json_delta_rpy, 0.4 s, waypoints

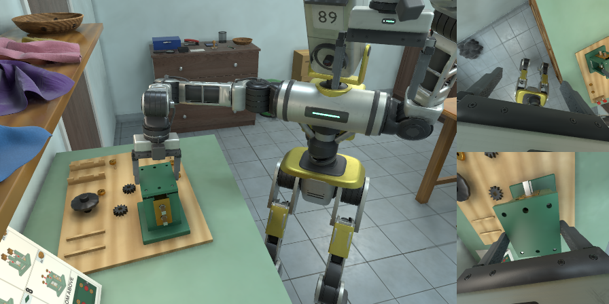R 405 -382 987, 9 -6 -99, -67 73 -11, 93. L 393 94 1305, 0 0 -100, 0 -100 0, 110. Base. Camera 969 80 1486, -78 -35 -51, -40 91 0

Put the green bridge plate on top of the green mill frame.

{"right": {"position": {"x": -0.8, "y": 1.8, "z": 0.0}, "rotation": {"roll": 1.7, "pitch": -1.1, "yaw": -0.1}, "grip": 0.76}, "left": {"position": {"x": -0.8, "y": 0.6, "z": 0.1}}}
